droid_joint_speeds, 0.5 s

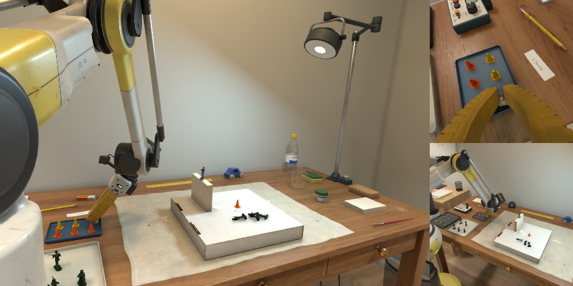R joints -63 66 149 36 99 -101, 153 586 24, -59 13 -80, 21 98 0, 7. Torso joints 129. Camera 142 -252 420, 43 88 -19, 90 -43 5

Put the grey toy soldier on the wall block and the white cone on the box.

[0.01, -0.46, -0.23, 0.01, -0.09, 0.12, 0.94, 0.000]
